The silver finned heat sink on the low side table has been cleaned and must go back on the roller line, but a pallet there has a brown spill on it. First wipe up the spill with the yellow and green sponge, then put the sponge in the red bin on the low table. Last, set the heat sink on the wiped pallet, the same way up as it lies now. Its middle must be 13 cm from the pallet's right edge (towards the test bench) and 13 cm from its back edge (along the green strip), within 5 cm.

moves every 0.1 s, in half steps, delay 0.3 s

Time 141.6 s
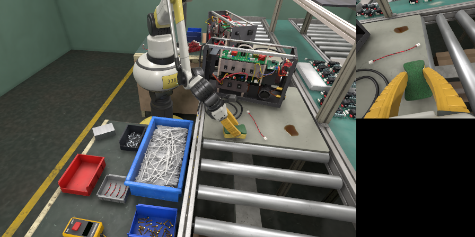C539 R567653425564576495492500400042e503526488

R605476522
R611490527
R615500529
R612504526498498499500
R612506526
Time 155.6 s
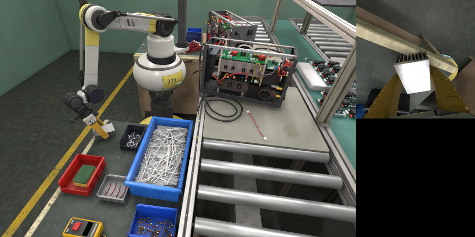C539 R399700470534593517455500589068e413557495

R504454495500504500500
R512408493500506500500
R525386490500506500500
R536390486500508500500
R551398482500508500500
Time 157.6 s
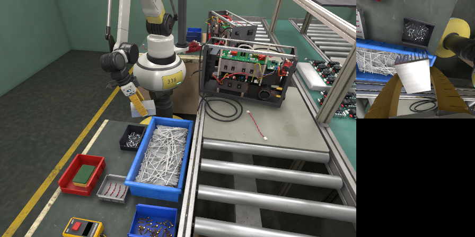C539 R467644449536593508479500598068e461506505

R612478479499508497500
R612480481499510497500
R611484483499510497500
R613486483499510497500
R613490486499510497500
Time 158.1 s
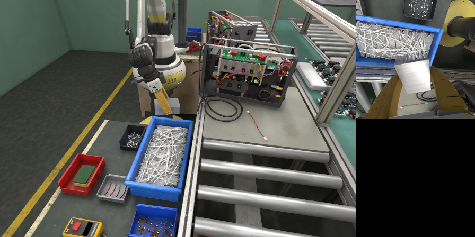C539 R496637444537593505487500599068e475502508

R613492488498508499500
R616494490498508499500
R618498491499508497500
R615502492499510497500
R615502492501510498500
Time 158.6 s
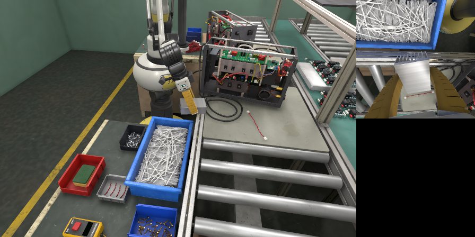C539 R525635441536593502495500600068e487502509

R614502493501508498500
R614504493499508497500
R614504493499510497500
R614504493498510499500
R617504492498508499500
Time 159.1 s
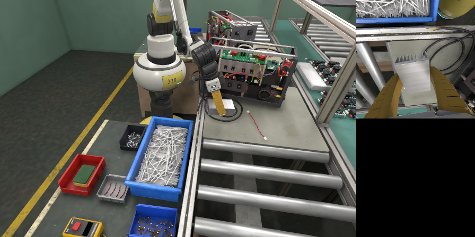C539 R555636439537593499503499600068e500505508

R614504493498508499500
R617504492499510497500
R614504493499510497500
R614504493499508497500
R616506494498508499500
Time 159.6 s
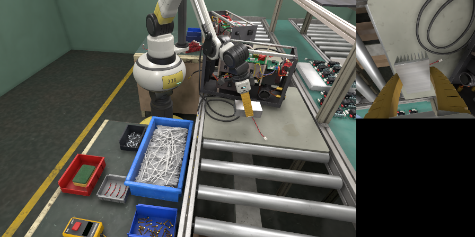C539 R584637438536593496511500599068e513512507

R615506492498508499500
R614504493499508497500
R610508493499508497500
R604516493499510497500
R583536494498508499500
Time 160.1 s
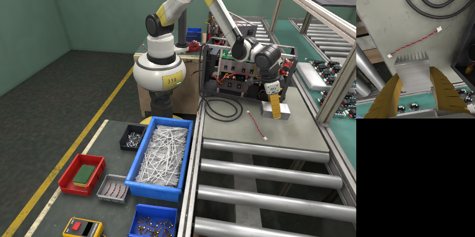C539 R614638436536593493519500598068e528522506

R561552494498506499500
R536566495499504497500
R515570496
R502556496500502500500
R499538497
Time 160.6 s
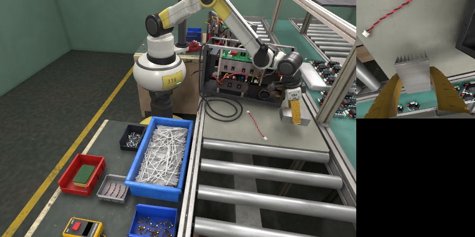C539 R634649435536593491525500597068e539538504

R498518499
R497506501
hold
hold
R500502500502500501530
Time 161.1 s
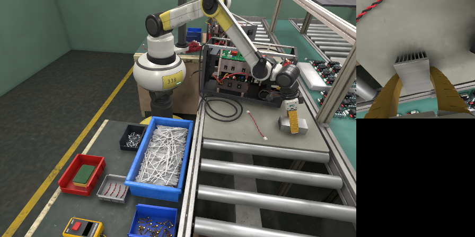C539 R634658435537593490526500597068e541544502

hold
hold
hold
R500500500500500500500
hold
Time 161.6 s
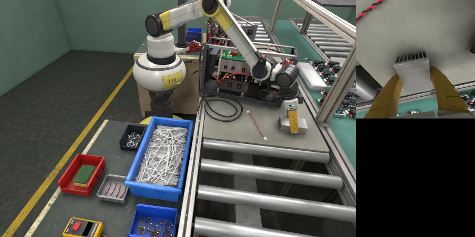C539 R634658435536593490526500597081e541544502

R500494500
R493468501
R483440503
R470424501498500495503
R463422498497500488507
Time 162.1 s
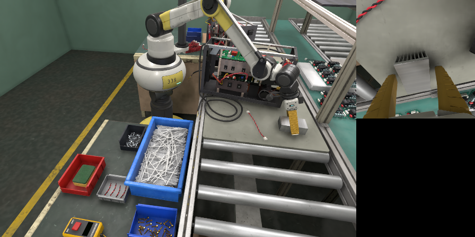C539 R634656435536593490526500597099e541542503

R453424492496500480500
R445426489493500472512
R438426486492500470500
R440432486492500470500
R461456492
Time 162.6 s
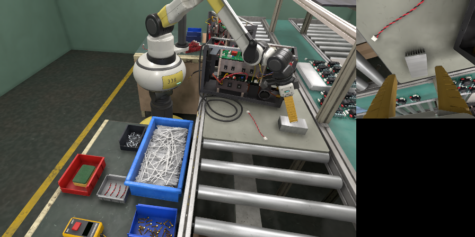C539 R623636434548587487526500597111e529523506

R486486497499500493500
hold
hold
hold
hold
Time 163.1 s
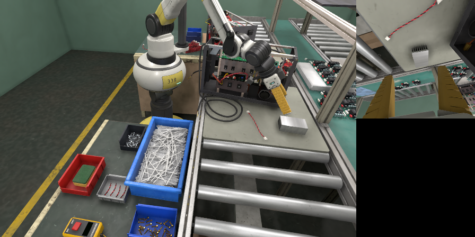C539 R615627432560579484526500597111e520515508

hold
hold
hold
hold
hold
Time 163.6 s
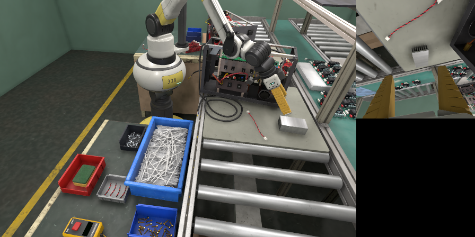C539 R615627432560579484526500597111e520515508

hold
hold
hold
hold
hold
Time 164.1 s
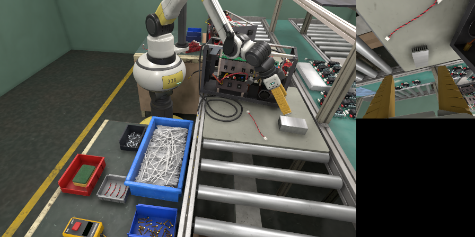C539 R615627432560579484526500597111e520515508

hold
hold
hold
hold
hold
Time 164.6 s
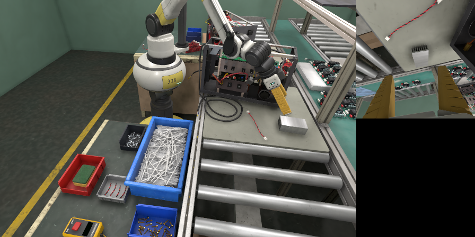C539 R615627432560579484526500597111e520515508

done
